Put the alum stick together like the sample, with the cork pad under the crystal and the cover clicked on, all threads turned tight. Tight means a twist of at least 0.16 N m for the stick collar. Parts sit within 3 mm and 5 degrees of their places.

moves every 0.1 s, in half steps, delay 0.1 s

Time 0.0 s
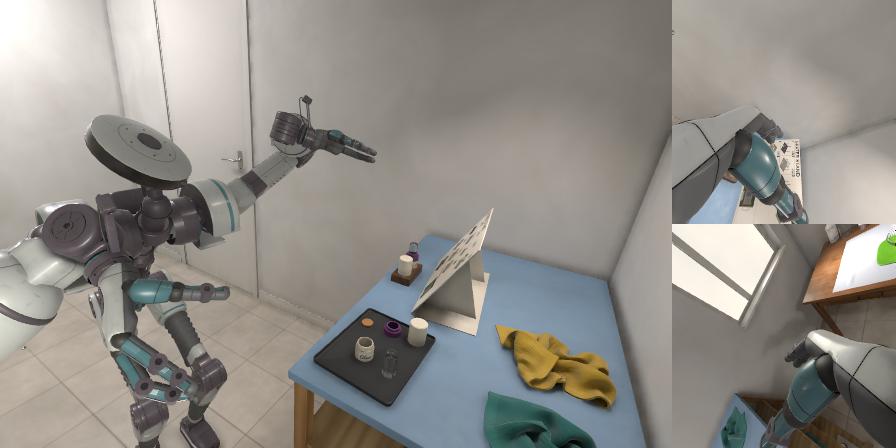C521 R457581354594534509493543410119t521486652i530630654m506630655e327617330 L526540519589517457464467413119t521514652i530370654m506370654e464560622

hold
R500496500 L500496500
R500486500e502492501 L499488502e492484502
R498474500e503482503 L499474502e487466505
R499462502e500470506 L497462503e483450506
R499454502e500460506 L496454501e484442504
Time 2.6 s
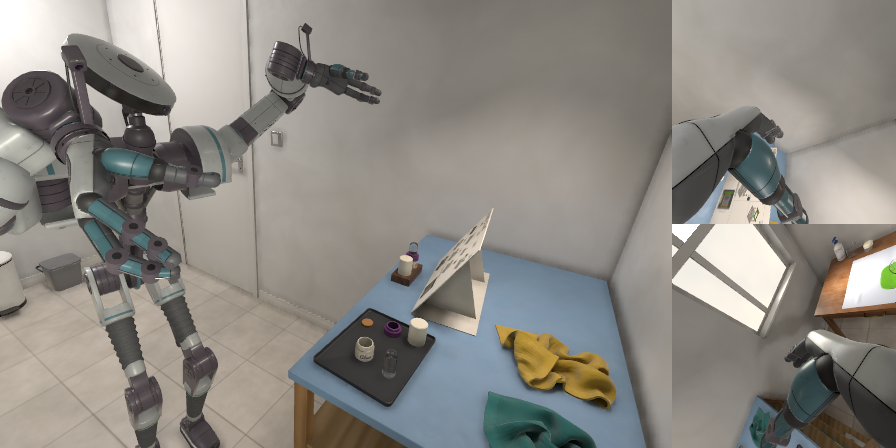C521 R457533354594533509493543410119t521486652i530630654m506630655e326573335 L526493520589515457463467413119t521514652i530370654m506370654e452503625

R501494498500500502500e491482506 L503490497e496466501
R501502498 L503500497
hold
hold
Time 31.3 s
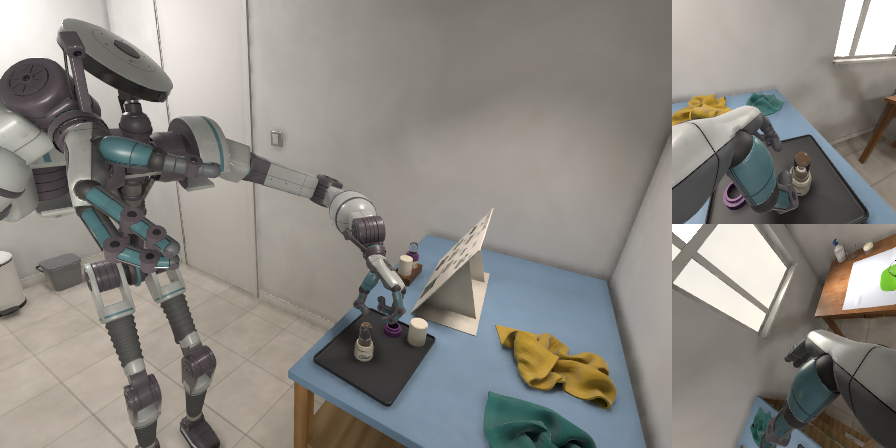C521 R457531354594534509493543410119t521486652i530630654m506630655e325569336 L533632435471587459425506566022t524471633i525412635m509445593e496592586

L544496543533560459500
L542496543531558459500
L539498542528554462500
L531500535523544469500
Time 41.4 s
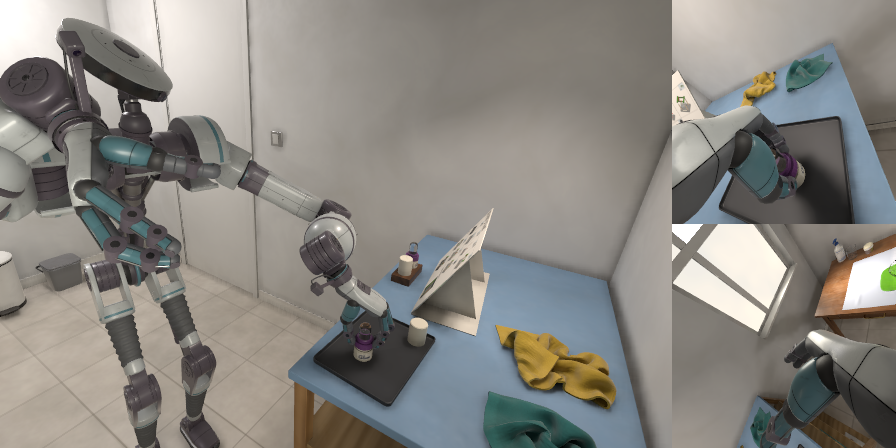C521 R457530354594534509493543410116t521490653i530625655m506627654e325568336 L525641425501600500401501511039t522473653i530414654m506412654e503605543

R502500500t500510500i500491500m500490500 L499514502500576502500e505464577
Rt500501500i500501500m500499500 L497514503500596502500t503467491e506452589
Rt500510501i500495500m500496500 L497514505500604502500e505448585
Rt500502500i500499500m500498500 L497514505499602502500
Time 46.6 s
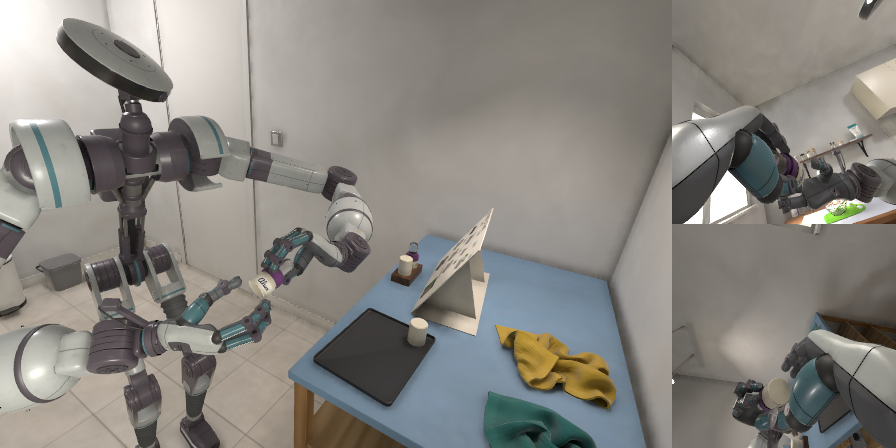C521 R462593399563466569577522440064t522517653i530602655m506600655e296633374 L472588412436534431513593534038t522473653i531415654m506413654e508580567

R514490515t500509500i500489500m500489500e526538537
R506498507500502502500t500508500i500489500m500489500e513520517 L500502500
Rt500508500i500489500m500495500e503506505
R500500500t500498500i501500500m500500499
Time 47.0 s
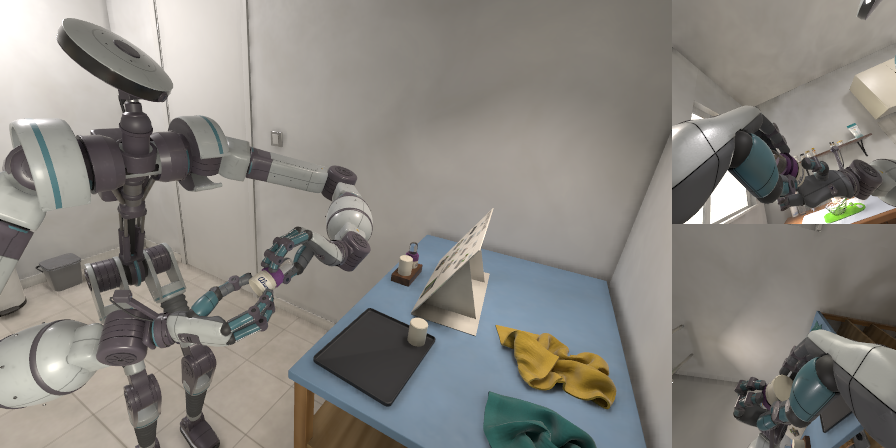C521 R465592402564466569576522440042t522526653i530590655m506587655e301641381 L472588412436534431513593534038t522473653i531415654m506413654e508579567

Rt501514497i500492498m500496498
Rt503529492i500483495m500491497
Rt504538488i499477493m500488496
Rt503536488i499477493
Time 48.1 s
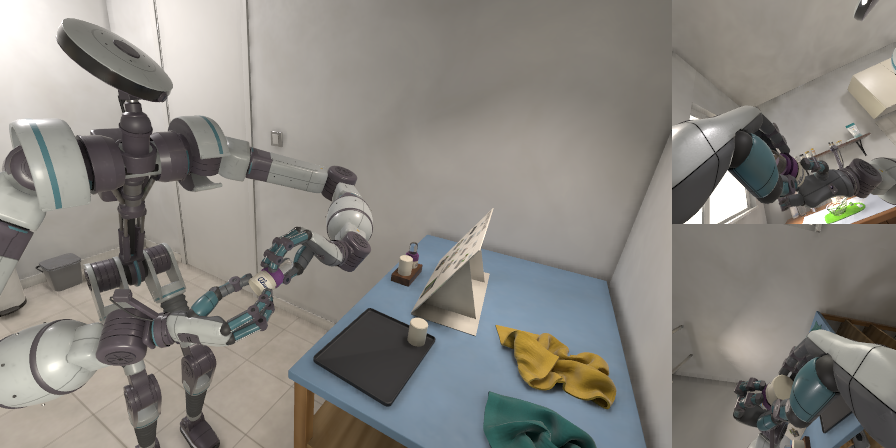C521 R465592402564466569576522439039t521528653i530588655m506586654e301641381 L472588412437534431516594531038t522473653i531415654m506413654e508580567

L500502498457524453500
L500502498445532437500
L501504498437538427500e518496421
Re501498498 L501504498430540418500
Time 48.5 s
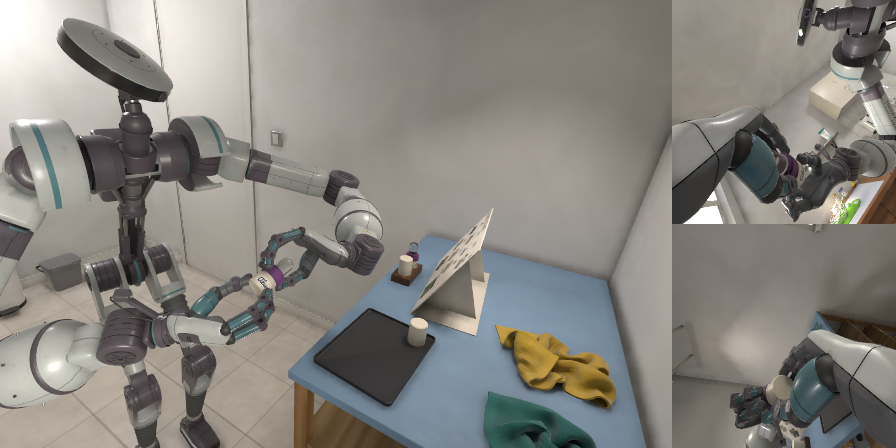C521 R465592402564466569576522439039t521528653i530588655m506586654e301641381 L472588412437534430550586497038t522473653i531415654m506413654e510581558

R500500500500498502500e502500500 L501502496427542415500
Re502502500 L501502496427542415500
L503500495427542415500
L503500495429542415500e513460460
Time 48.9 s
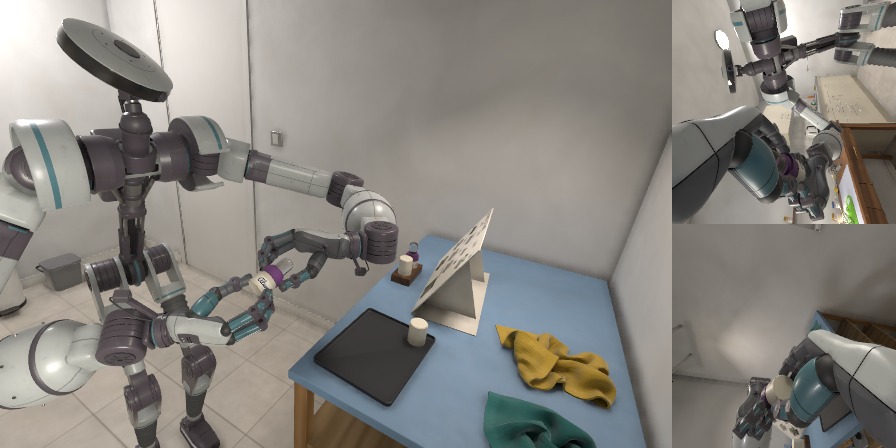C521 R465592402564466569577523440039t521528653i530588655m506586654e301641381 L472589412437533430577533446038t523473653i531415654m506413654e513578544

L503498495429542415500
R500498502502500501500 L503496495427540415500
L501496496427540415500e504464509
L501494496427540413500
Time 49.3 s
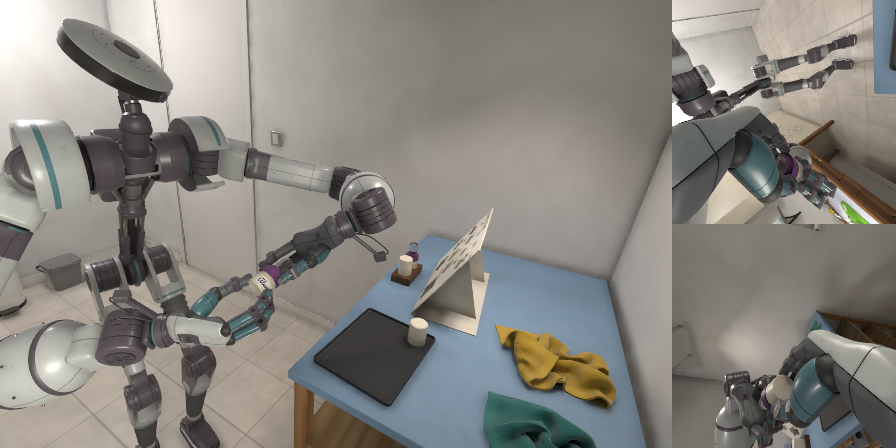C521 R465592402564466569577524440039t521528653i530588655m506586654e301641381 L473589411436533431557459428038t523473653i531415654m506413654e515572539

L501492496427540413500
L499496496427538415500e498484550
L499494496425538415500
R500500502 L498494499425540415500
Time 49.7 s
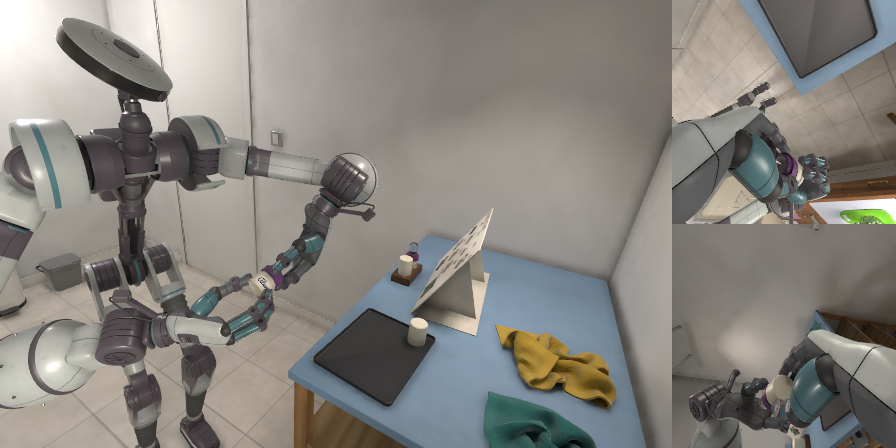C521 R465592402564466569577524440039t521528653i530588655m506586654e301641381 L474589410436534431500411455038t523472653i531415654m506413654e515567545

R500500502500498502500 L498494499425540415500e485506580
L496494499426538417500
L496494501424538418500
L494496501424540418500e470524588
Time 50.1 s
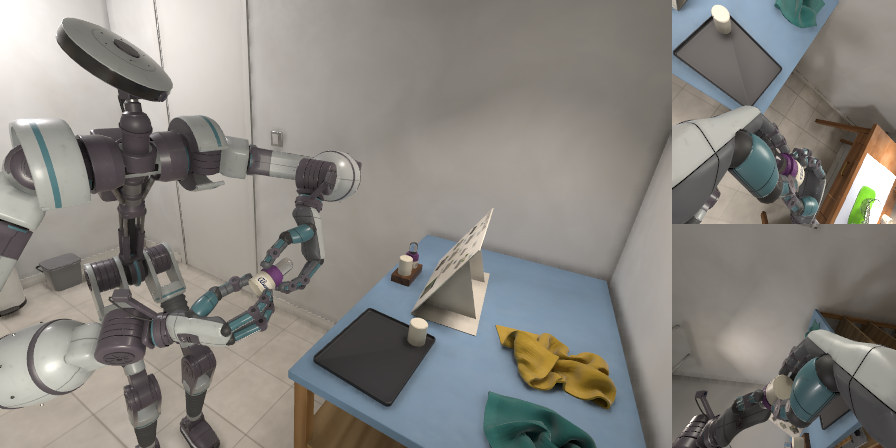C521 R465592402564466569577525441039t521528653i530588655m506586654e301640380 L473588410436535431444418510038t522472653i531415654m506412654e513568560

L495496503423540416500
R500500502502500501500 L495496503423540416500
R500500502 L493498504424540418500
Rt506538487 L495498503424540418500
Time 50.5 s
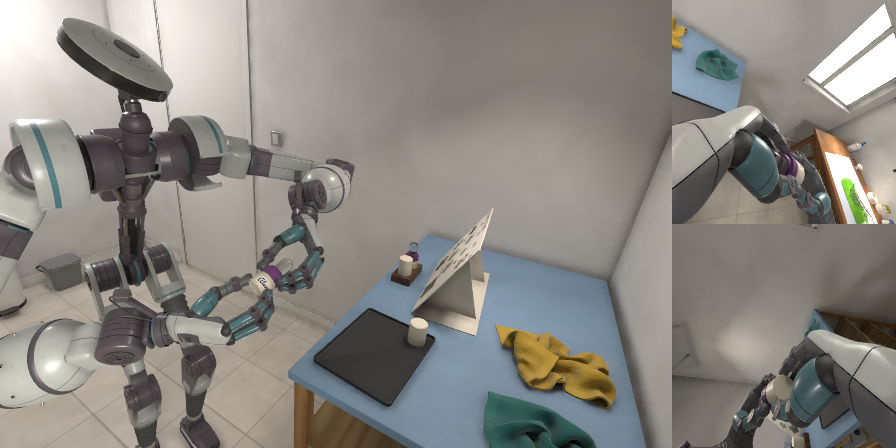C521 R465592402564466569577525441039t521528653i530588655m506586654e301641380 L472587410436536432423477559038t522472653i531415654m506413654e507573575

L495502503424540418500
L495504503424542418500
L497504503424542420500e511500477
L497504503428540425500e520490458
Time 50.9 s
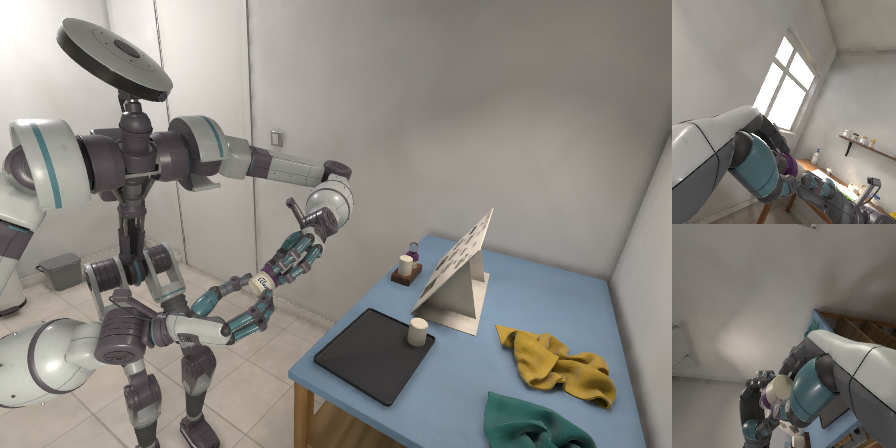C521 R465592402564466569577526441038t522528653i530588655m506586654e301641381 L472587411437536431450550571038t522472653i531415654m506413654e504577580

L497506503436536433500e526482448
L497504503450528447500e525478451
L498502500463522460500e521476453
R498498500500500502500 L498500500477514475500
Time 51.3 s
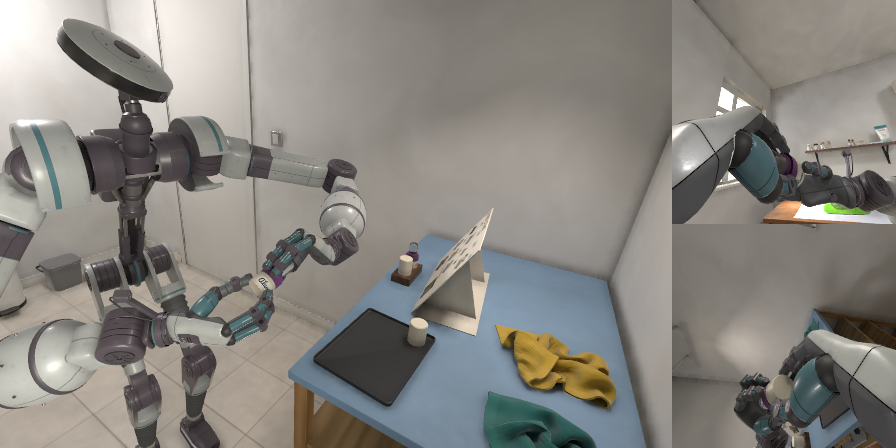C521 R465592402564466569577526441038t522528653i530588655m506586654e301642381 L471588411437534430494587549038t522472653i531415654m506413654e508574572

L498500500489508488500
hold
R500498502
L500498500
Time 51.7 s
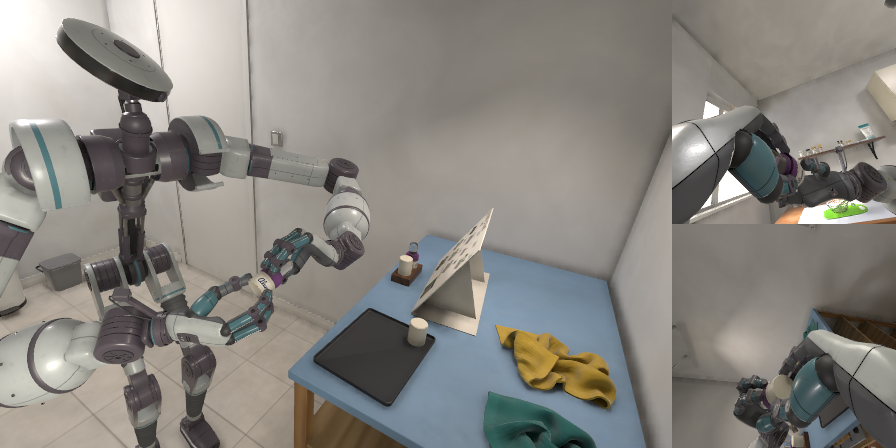C521 R465592402564467569576527441038t522528653i530588655m506586654e301642382 L471588412437534430503591542038t522472653i531415654m506413654e509573568

R500500500502498501500 Lt502461487m500515495
R500498500511494512500
R500498500522488521500
R500498502526486529500
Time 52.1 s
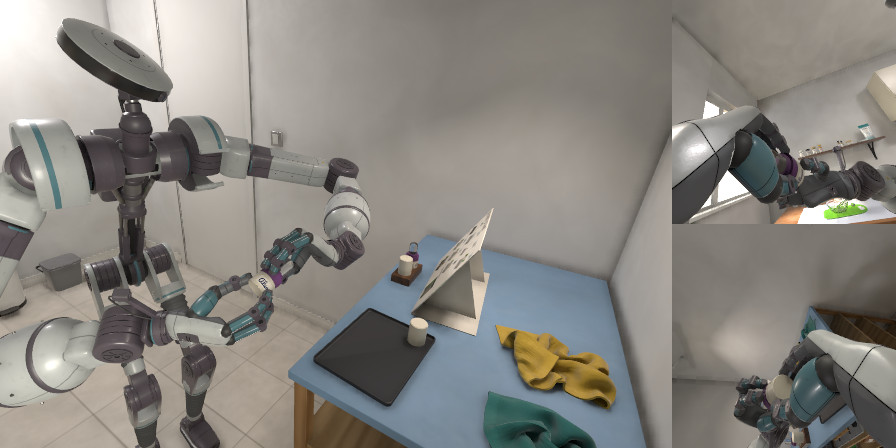C521 R465592402564466569577533445038t522528653i530588655m506586654e302642381 L471588411437534431503591542038t522472653i531415654m505413654e510572568

R500500502526486531500
R500500500526486531500
R500500500528484528500
R500498500526484529500
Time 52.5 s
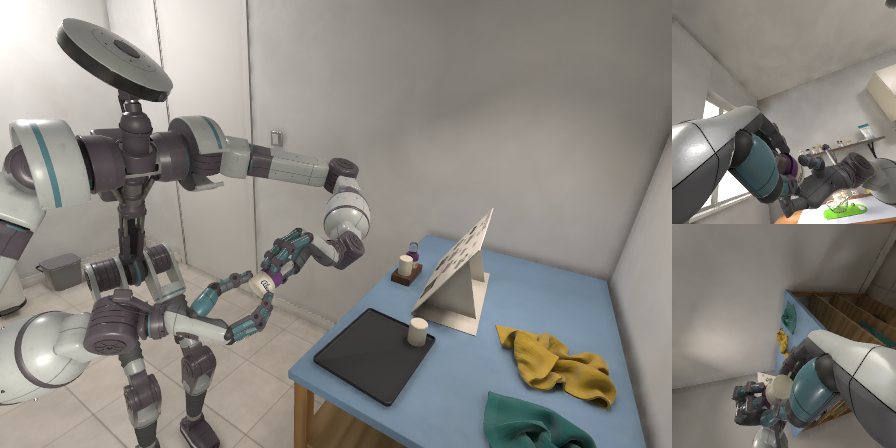C521 R465592402564466569572557461038t522528653i530588655m506586654e303640378 L471588412437534431503591542038t522472653i530415654m505413654e510572568

R500500500526486529500
R500498500526486529500
R500500500526484529500
R500498500526484529500
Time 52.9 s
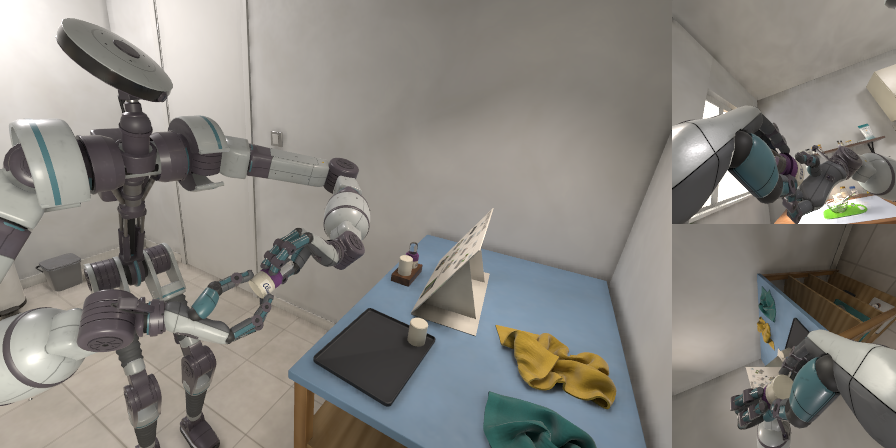C521 R465592402564466568562576480038t522528653i530588655m506586654e306635372 L471588412437534431503591542038t522472653i530415654m505413654e510572568

R500498500526486529500
R500500500526486529500t504537488i499474492
R500500502526484529500
R500498500526484529500
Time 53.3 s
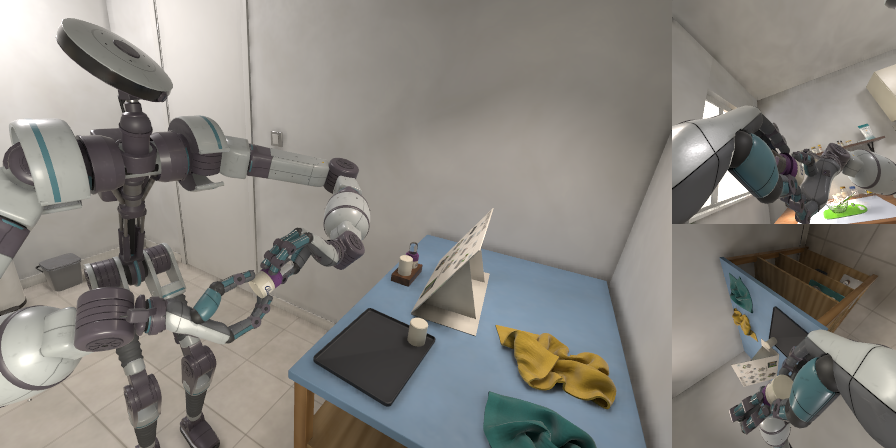C521 R465592402564466569546589500038t522528653i530588655m506586654e309630367 L471588411437534431503591542038t522473653i530415654m505413654e510572568

R500498500526484529500
R500498500526486529500
R500500502528486528500
R500500500528484528500
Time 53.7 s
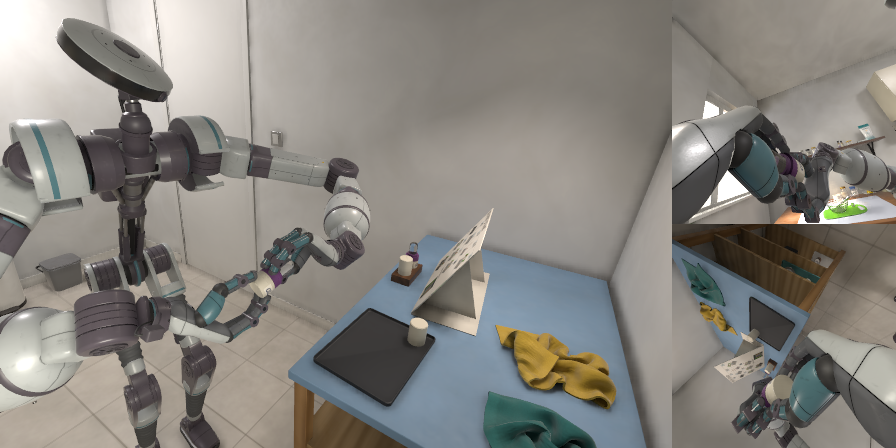C521 R465592402564466569527594521038t522528653i530588655m506586654e314627363 L471588411437534431503591542038t522472653i531415654m505413654e510572568

R500500500523486527500
R500498500515490517500
hold
hold
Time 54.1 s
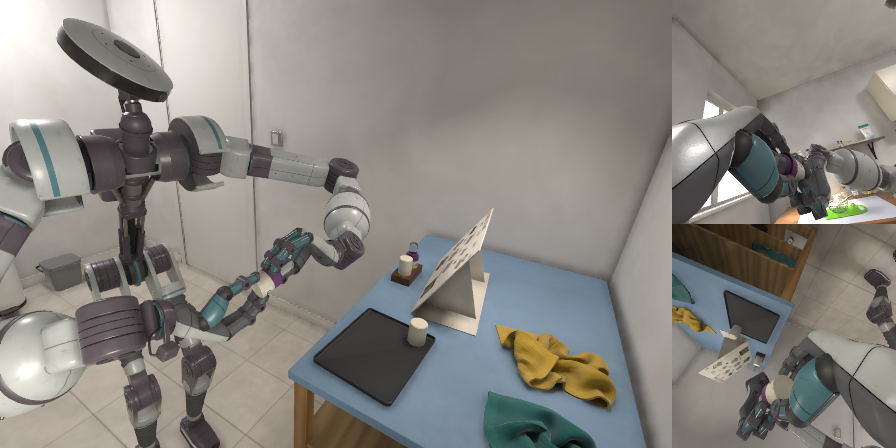C521 R465592402564466569511593536038t522528653i530588655m506586654e319624361 L471588411437534431503591542038t522472653i531415654m505413654e510572568

hold
R500500500511494510500
R500500500520490522500
R502500500526486529500
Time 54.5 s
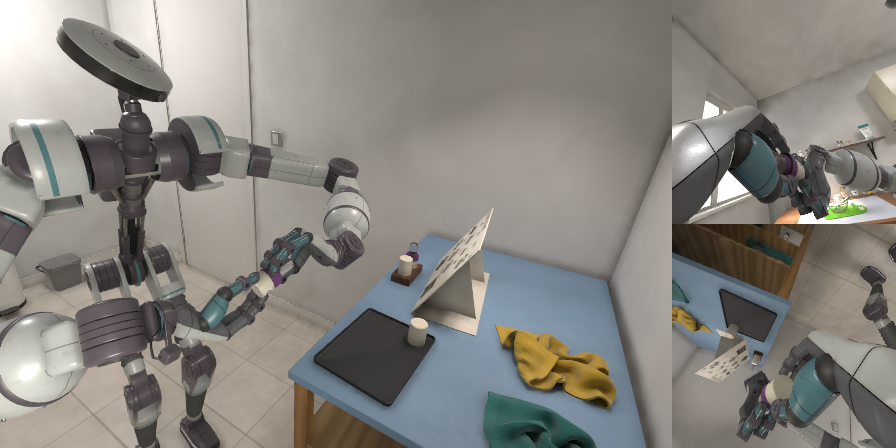C521 R465592402564466569506592540038t522528653i530588655m506586654e320624361 L471588412437534431503591542038t522472653i531415654m505413654e510572568

R500500500526486529500
R500500500528484528500
R500498500528484528500
R500498500528484528500 Lt501461487m502515494
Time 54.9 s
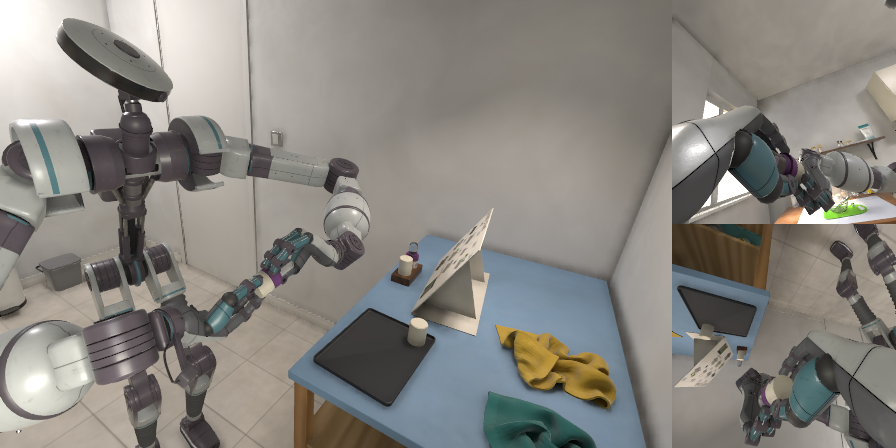C521 R465592402564466569484582555038t522528653i530588655m506586654e325623360 L471588411437534431503591542038t522472653i531415654m505413654e510572568

R500500500526486529500
R500500500526486529500
R500500500526486529500
R500500500528484528500
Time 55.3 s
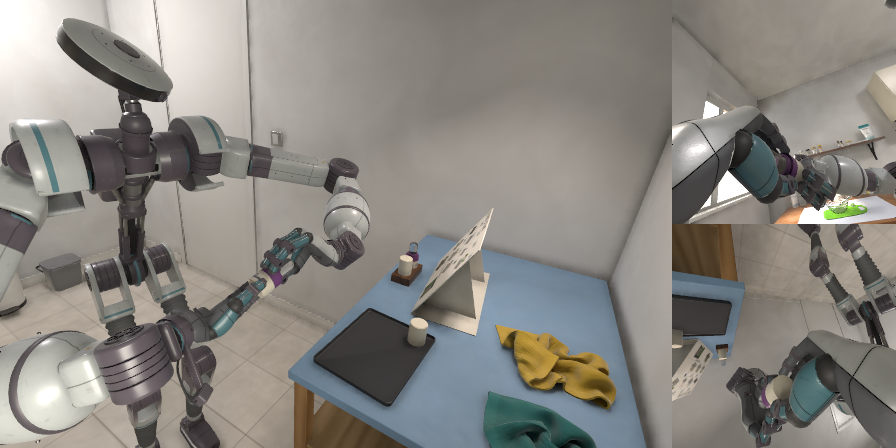C521 R465592402564466569463565566038t522528653i530588655m506586654e331622359 L471588411437534431503591542038t522473653i531415654m507412654e510572568

R500498500528484528500
R500498500528486528500
R500500500526486529500
R500500500526486529500
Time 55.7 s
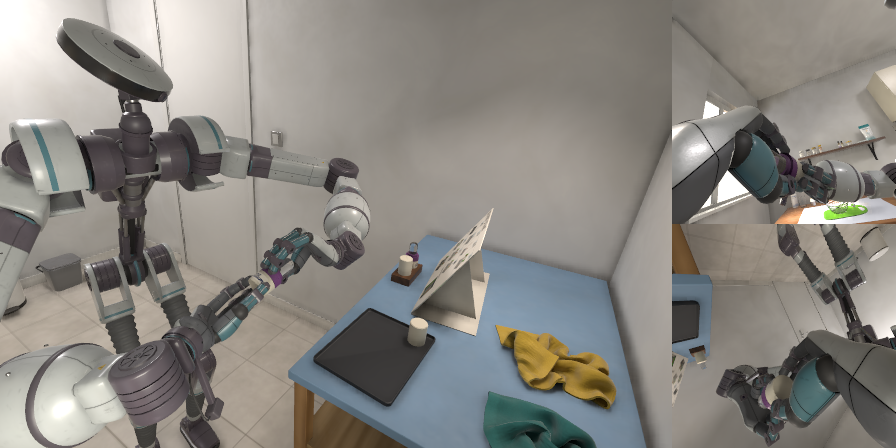C521 R465591402564466569445542572038t522528653i530588655m506586654e336623360 L471588411437534431503591542038t522473653i531415654m507412654e510573568

R500500500528484528500
R500500500528486528500
R500500500528486528500
R498498500528486528500t503538488
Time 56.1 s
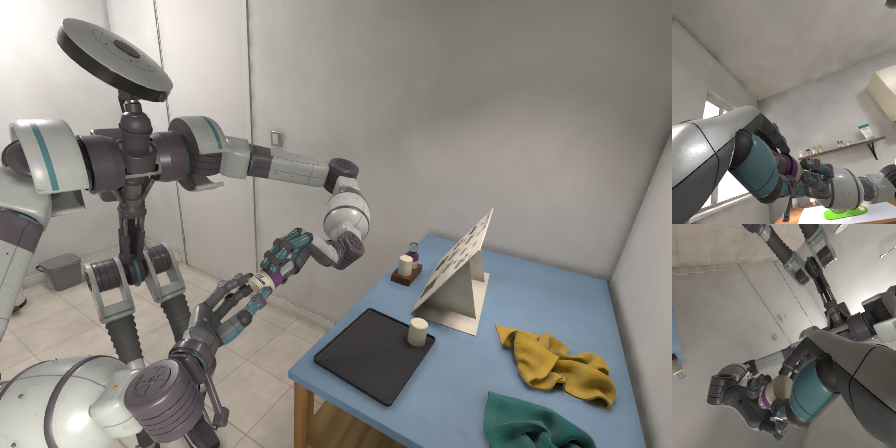C521 R465592402565466569432516572038t522528653i530588655m506586654e340624361 L471588411437534431503591542038t521473653i531415654m507412654e510573568

R498500500525486527500
R500500500516490517500
hold
hold
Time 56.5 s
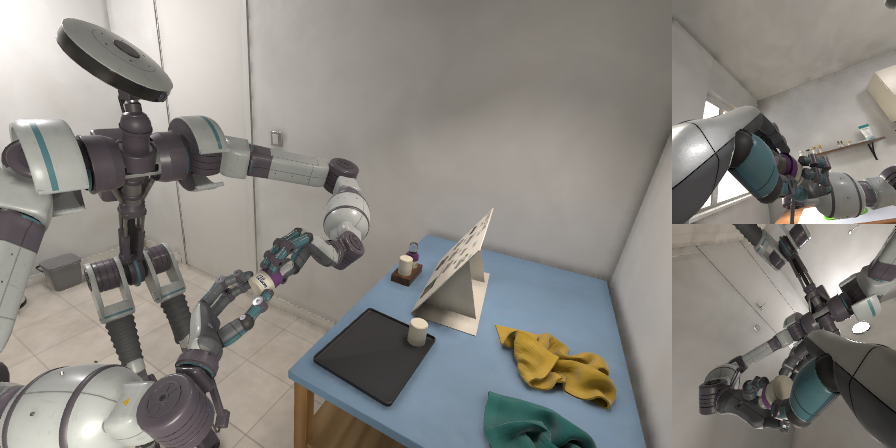C521 R465592402564466569426496567039t522528653i530588655m506586654e342625363 L471588411437534431503591542038t521473653i531415654m507412654e510573568

hold
R498500500511494510500
R498500500520488522500
R500500500526486529500
R500498500528486528500
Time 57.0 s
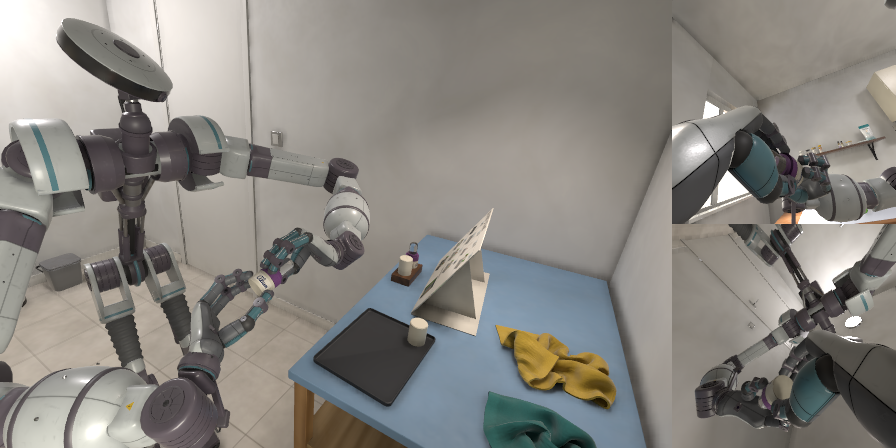C521 R465592402564466569424486564039t522528653i530588655m506586654e343626363 L471588411437534431503591542038t521473653i531415654m507412654e510573568

R498498500528486528500
R498500500528486528500 Lt503461487i498523493
R500498500528486528500
R500500500528486528500
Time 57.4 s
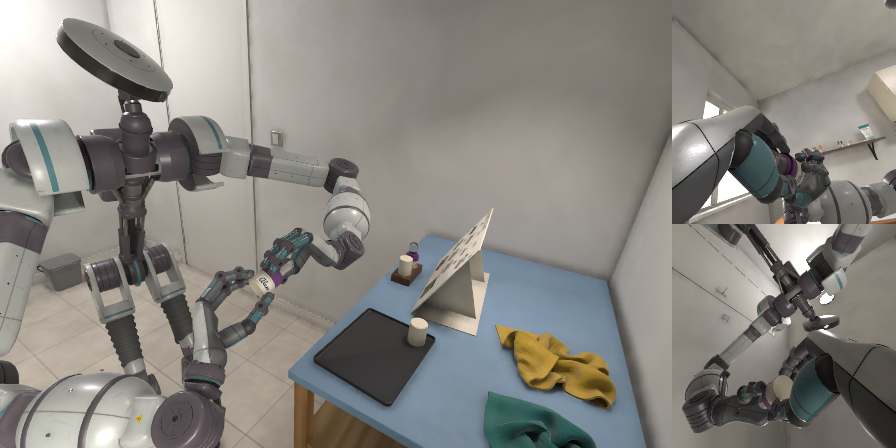C521 R465592402564467569424460552039t522528653i530588655m506586654e343628366 L471588411437534430503591542038t522473653i530415654m507412654e510573568

R500498500528484528500e493508506
R498500500528486528500
R498500500528486528500
R498500500528486528500
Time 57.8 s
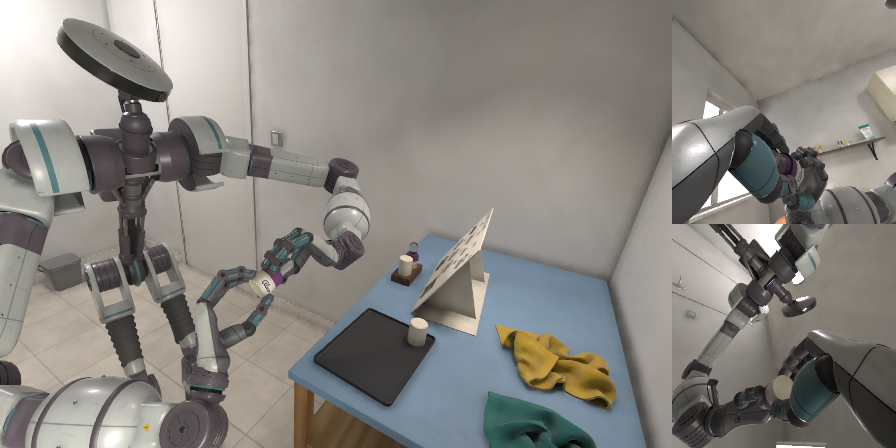C521 R465592402564467569430437534039t522528653i530588655m506586654e342630367 L471588411437534430503591542038t522472653i530415654m507412654e510573568

R500498500528486528500
R500500500528486528500
R500500498528486528500
R498498499528486528500
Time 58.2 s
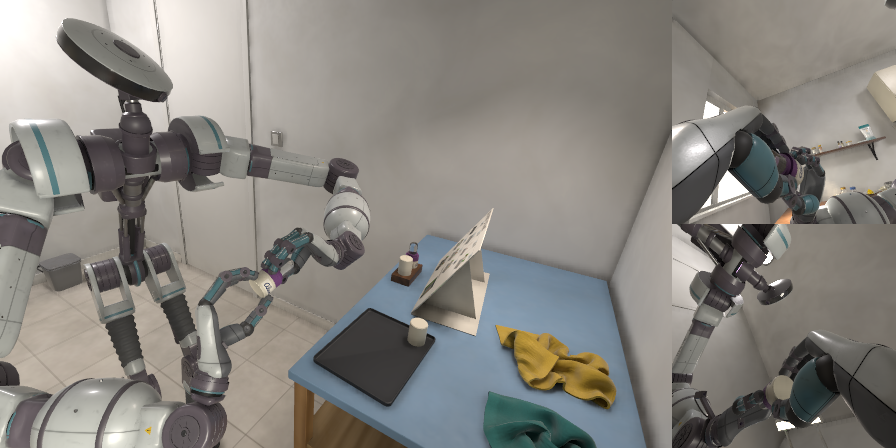C521 R465592402564467569442420515039t521528653i530588654m506586654e339633369 L471588411437534430502591542038t522473653i529415654m507412654e510573568

R498498499528486528500
R498500500528486528500
R500500500528486528500
R500500498526488529500t508539487
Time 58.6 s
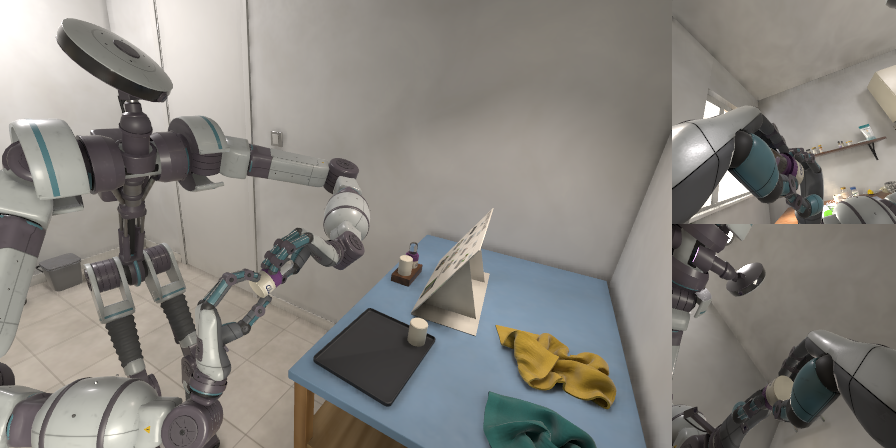C521 R465592402564466570458409494039t519527653i530587654m506586654e334635370 L471588411437534430502591542038t524472653i529414654m507413654e510573568

R500500498517492518500
R500500498508498508500
hold
Lt498461487m500514496
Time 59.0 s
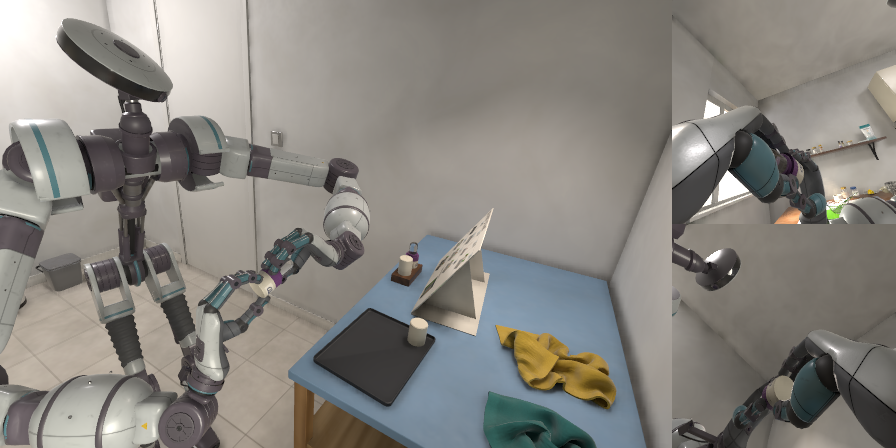C521 R465592402564466570471406481038t518527653i530587654m506586655e331636371 L471588411437534430502591542038t525473653i529414654m507413653e510573568

Rt510539487
R500498498505498505500
R500498498511496510500
R500498498511494512500
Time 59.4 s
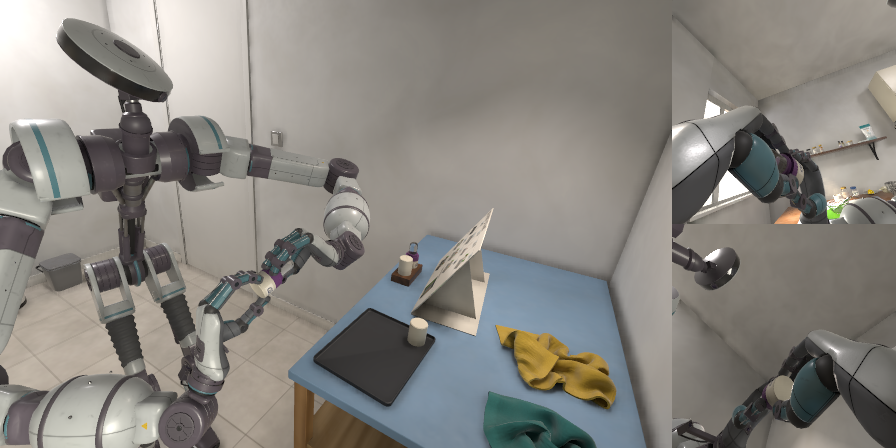C521 R465592402564466569472406480039t519527653i530587654m506586655e331636371 L471588411437534430502591542038t525472653i529414654m505413654e509573568

R498500500508496508500 Lt497461487m501514495
hold
Rt511539487
hold
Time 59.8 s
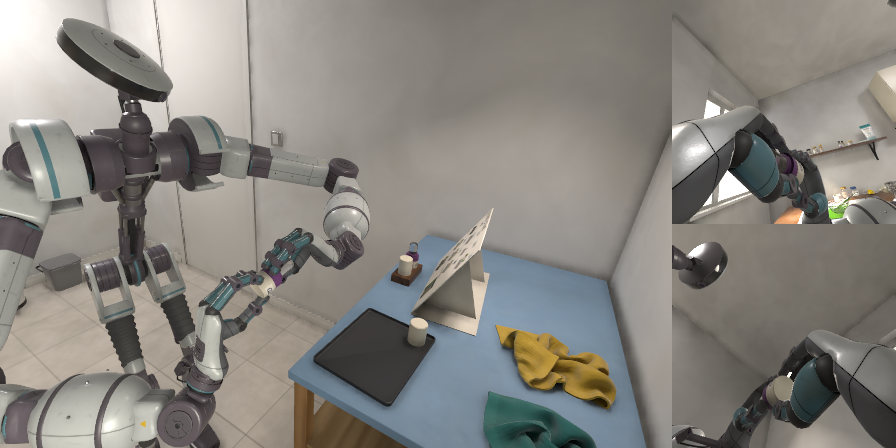C521 R465592402564466569478406474038t518527653i531587654m506586655e329636371 L471588411437534430502590543038t525472653i528414654m505413654e509573568

Rt509530492i498482495m500490497 Lt495461487
Rt503511498i499494499m500496499
Rt499500500i500501500m500501500
Rt501500500
Rt502500500i500501500m500501500
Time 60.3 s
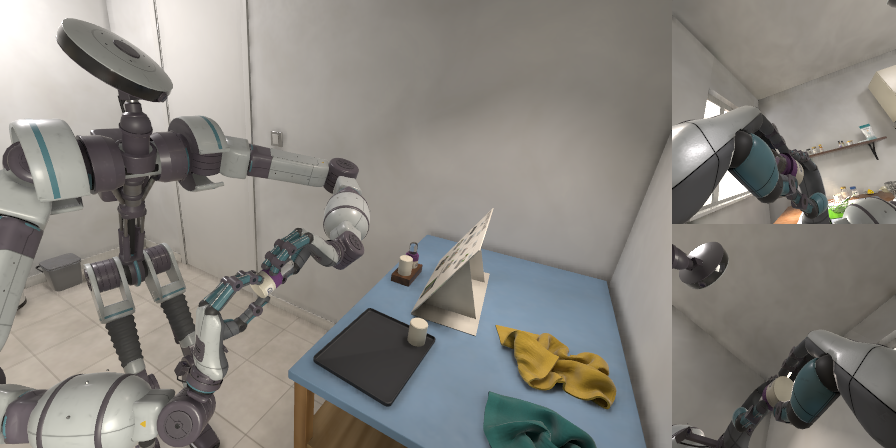C521 R465592402564466569477406475041t517526653i530587654m506587655e329636371 L471588411437534431502590543038t522472653i529414654m505413654e509573568

R500500500t502500500i500501500
Rt502498500i500503500m500503500 Lt503462487m502517494
Rt503495500i500507500m500506500
Rt504492500i500509500m500509500
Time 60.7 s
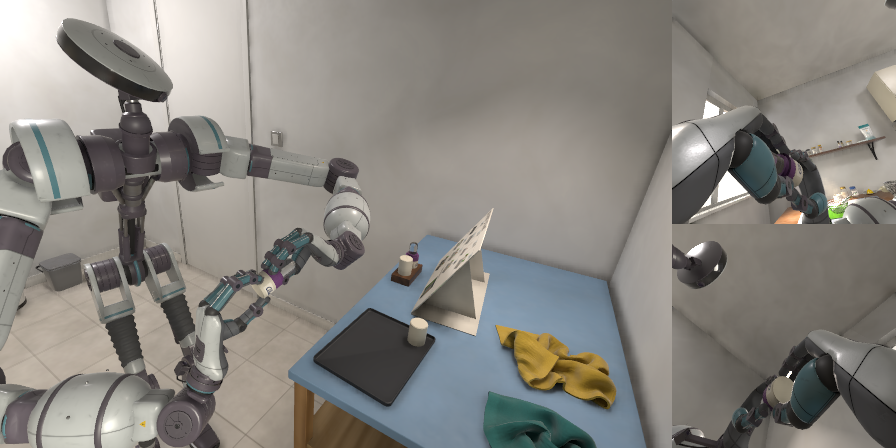C521 R465592402564466569478406474045t518524653i531590655m506589655e329636371 L471588412437534431503591542038t516472653i529415654m506411654e510573568

Rt503495500i499506500
Rt501498500i499502500 Lt507461488i500522493m500517494
Rt500501500
R498500499 L502498501
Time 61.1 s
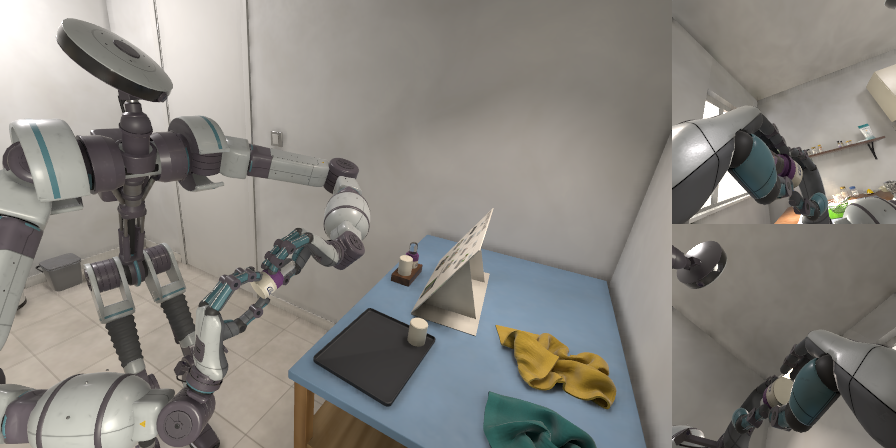C521 R465592402564466569478406474060t521517653i530598655m506597655e329636371 L471588411437534431503591542038t516472653i530416654m507411654e510573568

R489506488 L513494511505498503500
R475512475 L528494520513496509500t507461487
R455518462 L533508508535486526500e495468530
R437520456e442482483 L534530487556476544500e497464521
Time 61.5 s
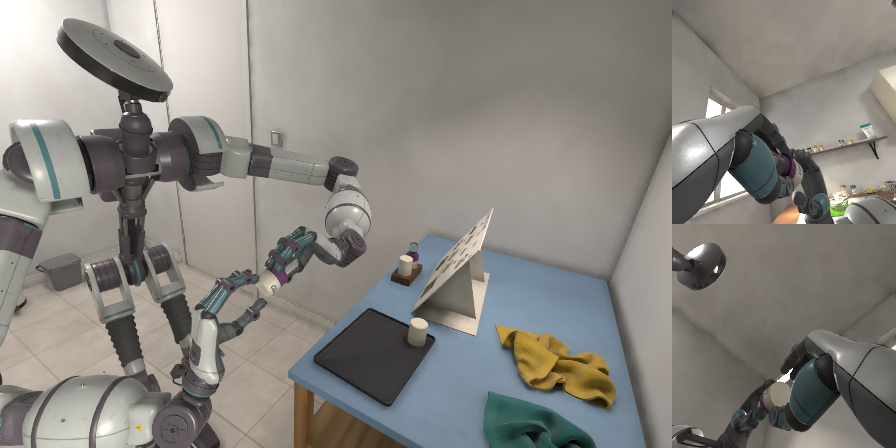C521 R463593399564466569478406474059t521518653i530597655m506598655e327636371 L474587413437535431500589545038t517473653i530416654m506411654e509571571

R417520455 L535546475570468559500
R403516458 L537554474574462566500t507461487
R405514466 L538554480574456572500
R419510473 L539550484572452575500
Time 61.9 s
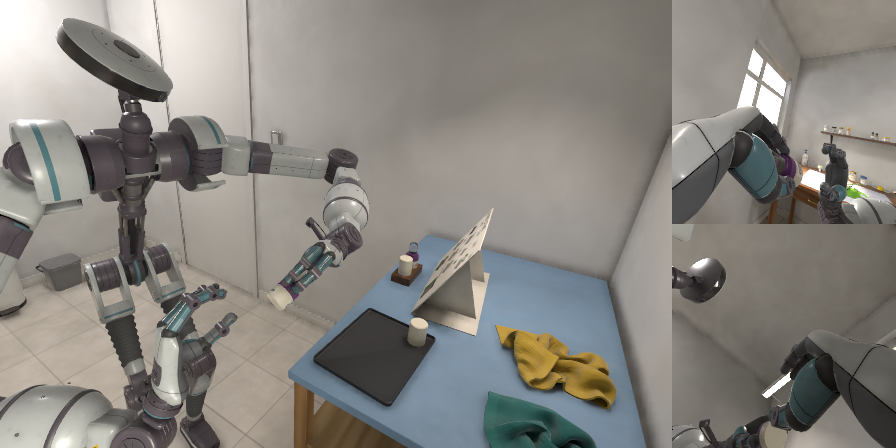C521 R448597391564466569478406474059t521518653i530597655m506598655e312632368 L481596410435541436462555574038t519473653i530416654m506412654e509564574

R439508480 L539548492567450578500
R459506485 L538544495563450579500
R480504493 L535542502558450583500e505476488
L532534506552448586500e505478488
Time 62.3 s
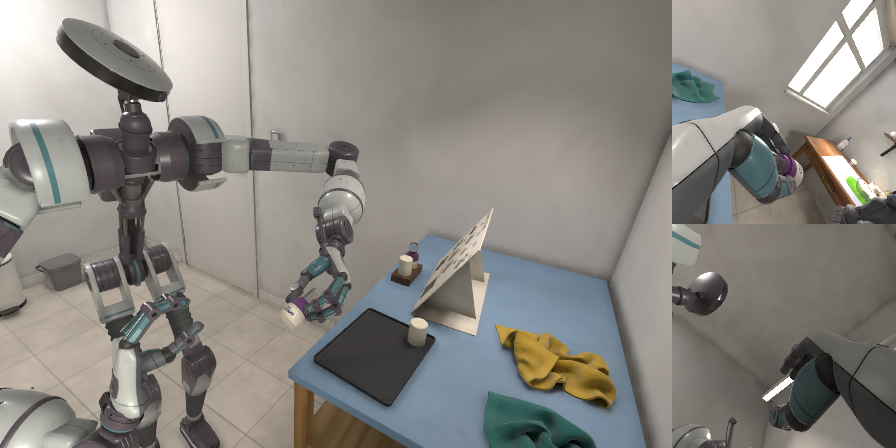C521 R434599386564466569478406474059t521518653i530597655m506598655e300628367 L488605408435537434426488566038t520472653i530416654m506412654e510557573

R500500500 L530532511546446587500e504488491
L528528514541446589500e503496495
L524520515535446590500e501496498
L522518513529446592500t507461487e501500496
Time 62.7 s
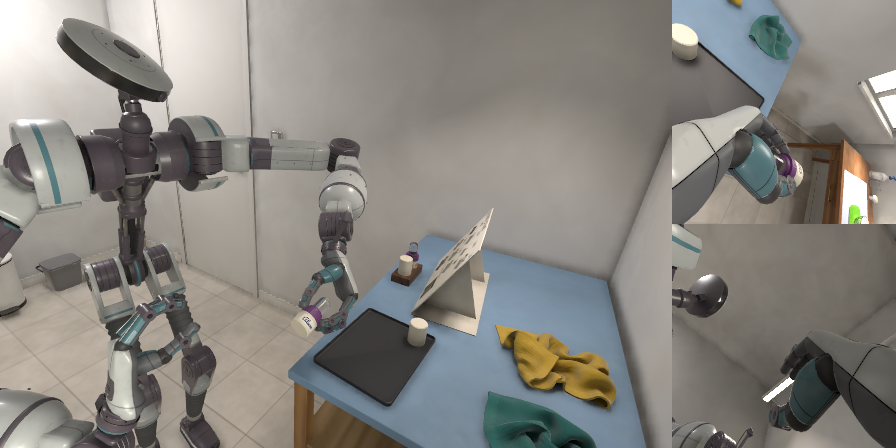C521 R433599386564466569478406474059t521518653i530597655m506598655e300628367 L495611409443523421436428525038t520472653i530416654m506412654e511554571

L518514514525446593500e500502498
L516514513521446594500e499508502
L515508511515448595500e496512509
L515506509510448597500e495518512
